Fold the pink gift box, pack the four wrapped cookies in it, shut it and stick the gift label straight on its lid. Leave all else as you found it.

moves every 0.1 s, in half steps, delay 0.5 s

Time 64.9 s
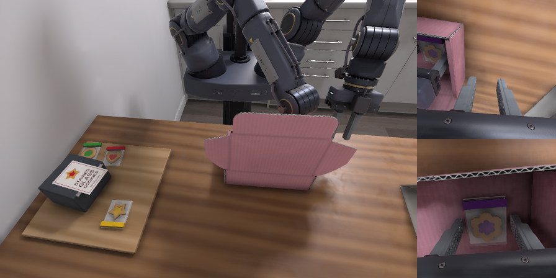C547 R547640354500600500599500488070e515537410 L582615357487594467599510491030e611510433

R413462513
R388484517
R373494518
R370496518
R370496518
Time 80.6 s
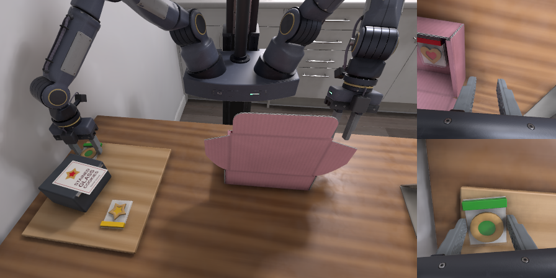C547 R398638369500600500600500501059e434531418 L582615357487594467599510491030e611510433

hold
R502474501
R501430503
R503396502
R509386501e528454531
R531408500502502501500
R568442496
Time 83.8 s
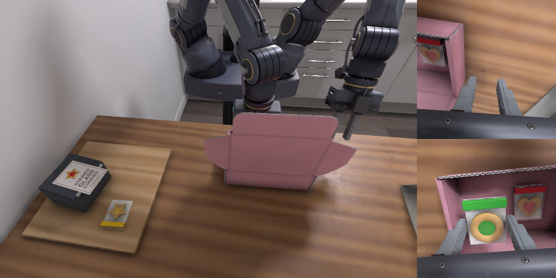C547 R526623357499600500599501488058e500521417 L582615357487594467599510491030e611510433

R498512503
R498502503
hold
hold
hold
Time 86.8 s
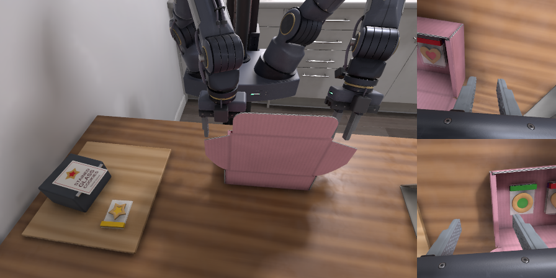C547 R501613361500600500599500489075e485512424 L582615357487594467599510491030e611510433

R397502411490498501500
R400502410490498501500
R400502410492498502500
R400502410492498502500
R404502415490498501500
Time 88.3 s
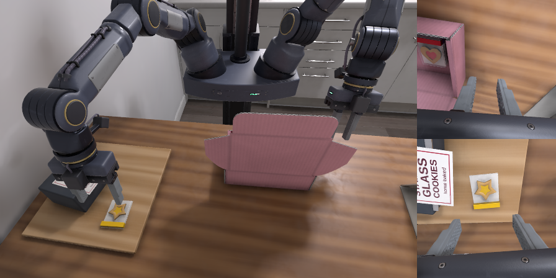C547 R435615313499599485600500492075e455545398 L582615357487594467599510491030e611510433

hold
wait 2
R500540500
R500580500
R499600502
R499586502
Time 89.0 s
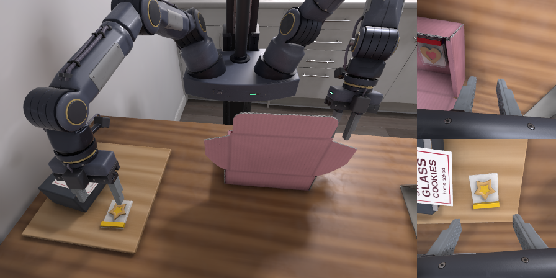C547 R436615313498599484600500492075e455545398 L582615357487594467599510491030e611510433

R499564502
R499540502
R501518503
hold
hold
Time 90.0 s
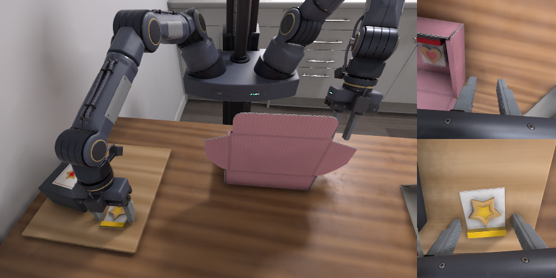C547 R435638313498599485600500491075e454554394 L582615357487594467599510491030e611510433

hold
hold
R501498503500500500495
hold
hold
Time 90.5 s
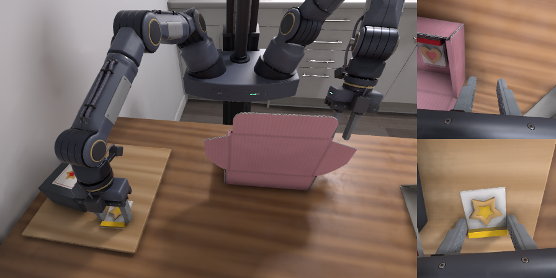C547 R435638313498599485600500491059e454554394 L582615357487594467599510491030e611510433

R503452502
R506406501
R511380504
R520394514
R543426537e529424533
R567458563
R588484583
R593494590500502500500
R599498596
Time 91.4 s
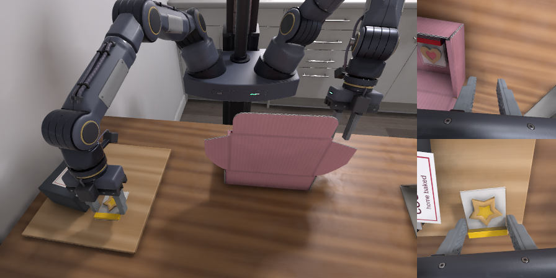C547 R437620313498599484600500491059e456544398 L582615357487594467599510491030e611510433

R601500597
R599500596
R602500595501502498500
R602500591
R604500580
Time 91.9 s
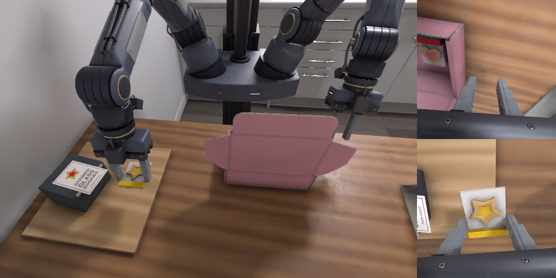C547 R454613328498599484600500490059e464524410 L582615357487594467599510491030e611510433

R608500557
R617500534502502501500
R621502507
R625504486
R621508476
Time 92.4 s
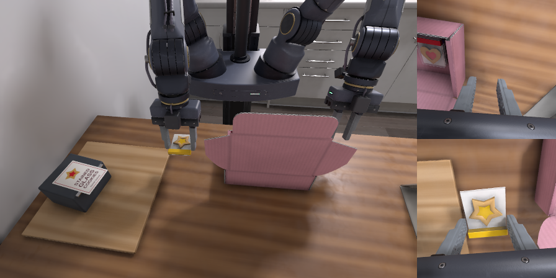C547 R482613354498599484599500489059e476509428 L582615357487594467599510491030e611510433

R604518478
R570544484
R534572490
R510588494
R500586496
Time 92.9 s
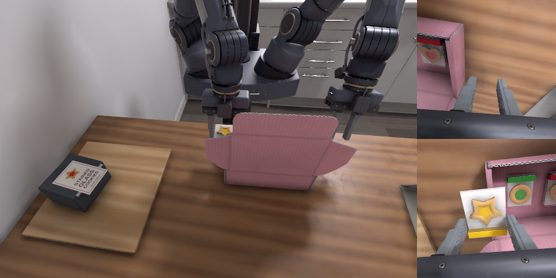C547 R509613358497599485599501488059e490510428 L582615357487594467599510491030e611510433

R498566499
R499546502
R498520503
R496506502
hold
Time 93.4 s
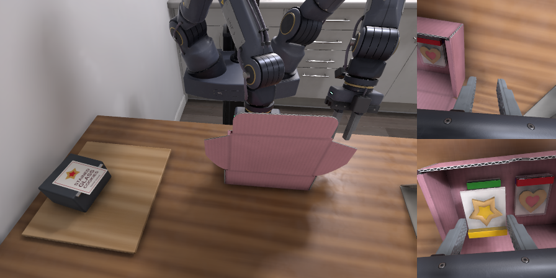C547 R526629354497599485599501488059e504522417 L582615357487594467599510491030e611510433

hold
hold
hold
hold
R497498501
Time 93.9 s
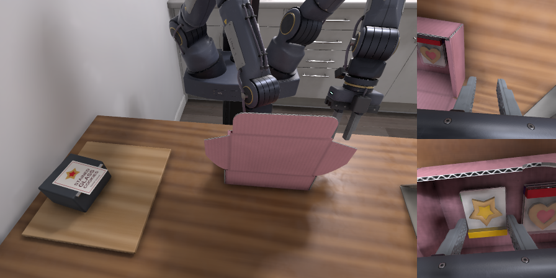C547 R526638354498599485599500488059e505525415 L582615357487594467599510491030e611510433

hold
hold
hold
R498498503498500499511
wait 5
R499476502 L495498501500500500505
R500432504e492470530 L488500500499502497500
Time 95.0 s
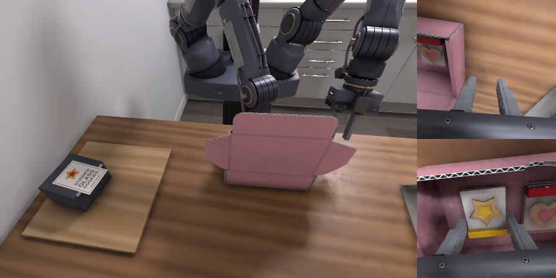C547 R525637354498599484599500488059e505525415 L582615357487594467599510491030e611510433

R501400505500498500500 L482500499e502506489
R502394508501494498500 L481500500e503506488
R495402509503484495481 L482500499499500497500e500504488
R485406510503466490500 L480502498
R472414511501452487500 L479502499499500497500
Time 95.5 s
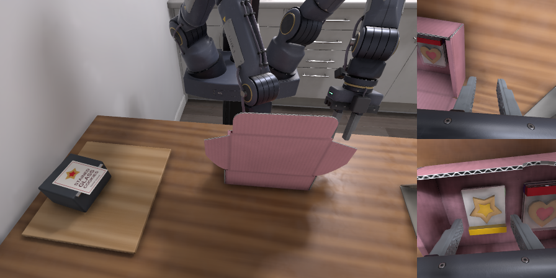C547 R525632354498599484599500488070e504522418 L581615357488594467599510491030e611510432

R470420512500442484500 L481500500499502497500
R469426514497438482500 L481500500498502496500
R470428512495438481500 L482500499499500497500
R470428512493438480500 L482500499499500497500
R470426512490436478500 L482500499499500497500
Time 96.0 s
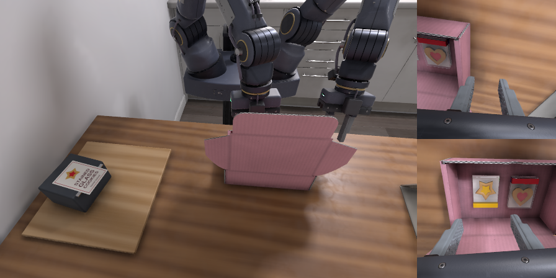C547 R524609355505599486600496504065e494513425 L577616356489594467599508490035e611511430

R470426508484436479500 L481502500500502496500
R469424500480438479500 L481502500
R472428488476442481500 L482500499499500497500
R473432475475446483500 L485500498499500497500
R477438461474448485500 L482500499
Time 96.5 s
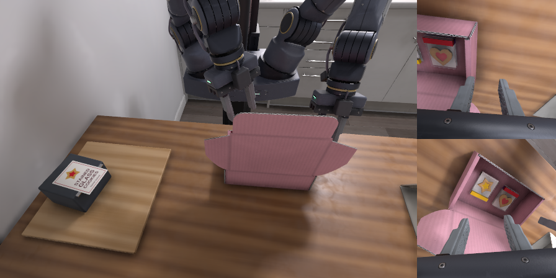C547 R516588359531595492577480561051e467507432 L573616355492594466599505489035e608511427

R482450448474452485500 L482502499499502497500
R491470429478460487500 L482502499498500496500
R503498413488472488500 L482500499498500496500
R508514423495484492500 L487500499
R507514457 L493500500
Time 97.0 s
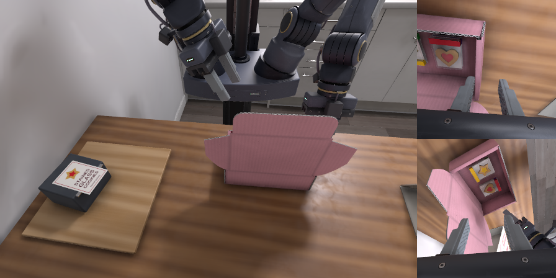C547 R509572355548588493539486591051e458508434 L569617355494594467599502489035e606511425

hold
hold
hold
hold
hold
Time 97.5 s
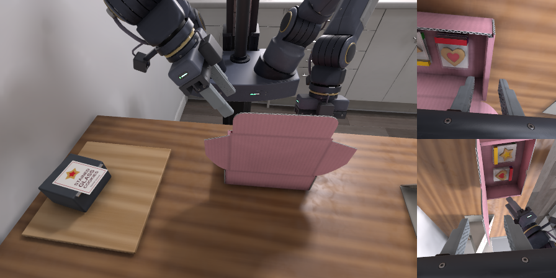C547 R508569336558582497512495599051e458520416 L564618354496594466599500488035e603512422

R502500501
hold
hold
hold
R515518502 L498526487
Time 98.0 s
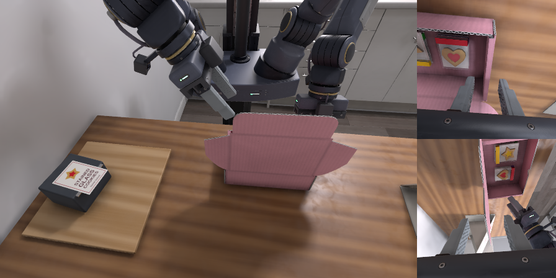C547 R508569337558582496512496599051e458520416 L564617354496594466599500488035e603512422

R530540501502500501500 L496552472
R538554499 L495568465501502498500
R535550500502498501460 L496562467501502498474
R521530503500498500460 L497538482
R508510502500500500460
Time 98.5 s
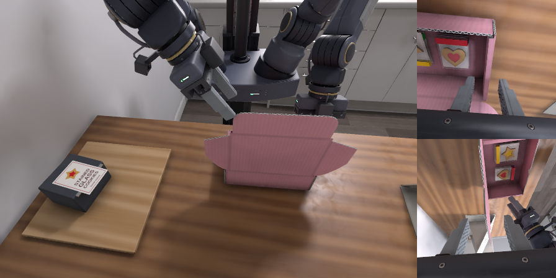C547 R509569336558582496512496599051e458520416 L564618354496594466599500488035e603512422

R500498504500502500460
R498498503500500500469
R499498502
hold
L499498502
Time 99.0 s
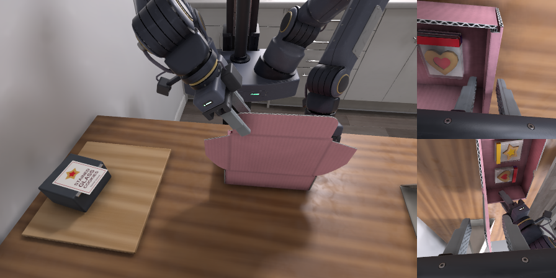C547 R516580336557582498512494599031e461523413 L564631347496594467599500487014e600519409

hold
hold
R501500503496500500500
R501500503478500501500
R499502502459500503500
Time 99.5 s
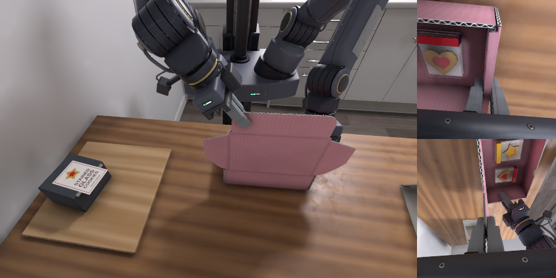C547 R516579336557582498512494599003e461523412 L564631347496594466599500487009e600519409

R499504502446500505500e481454563
R500506500440500506500
R498508499442500507500
R499510497445500507500
R498512496445502507500
R498514496442502507500
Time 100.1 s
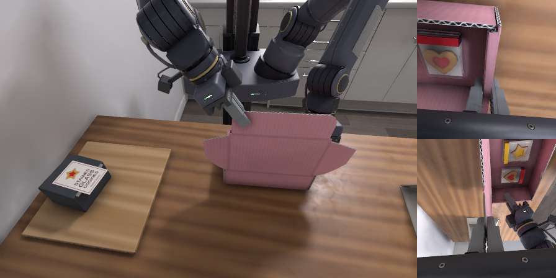C547 R516580336556581483512513598003e458516421 L563631347496594466599500488010e600519409

R498516496445502507500
R499518495449502507500
R498520492448502509500
R498522492447502508500
R498522492447502508500
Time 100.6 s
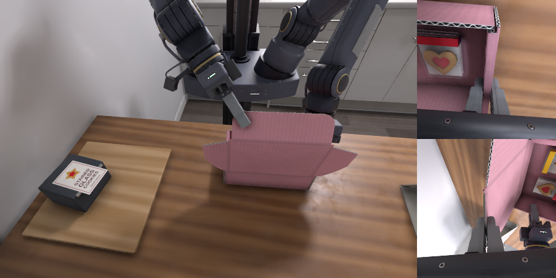C547 R516581336552569449510554583003e453511431 L563631347496594467599500488010e600520409

R497522489449502507500
R497522489449502507500e489562436
R498520492455502506500e492562439 Le493498500
R499506502489502503500e499518483
R501492514526502499500
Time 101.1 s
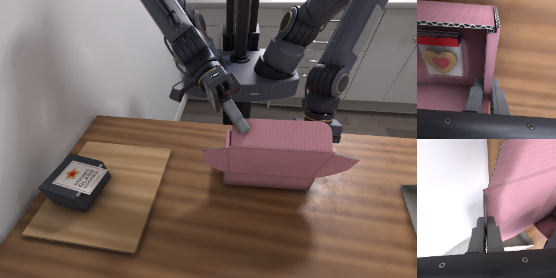C547 R516585334549535420505590543003e444519425 L563631347496594466599500488010e600520409

R502482524546502497500
R503480527550502495500
R502480529548502494500 L501500503500500500500
R503482530545502494528
R504486525540500496500
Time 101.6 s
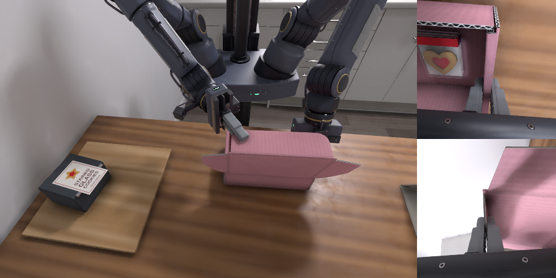C547 R516588333548513413502599516003e442525419 L563631347496594466599500487010e599519410

R502490520531500495500 L499498502500500500520
R500494512518500497500
R501498505505500499500
hold
R500498500
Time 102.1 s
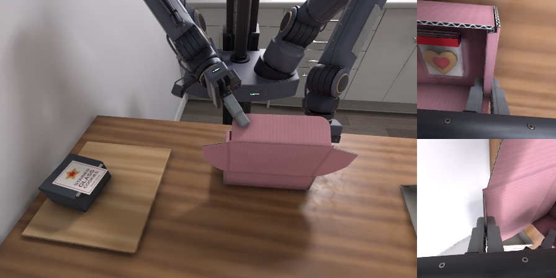C547 R517584339548543424506585552003e446513432 L563631347496594466599500488010e599519410

hold
hold
hold
hold
hold
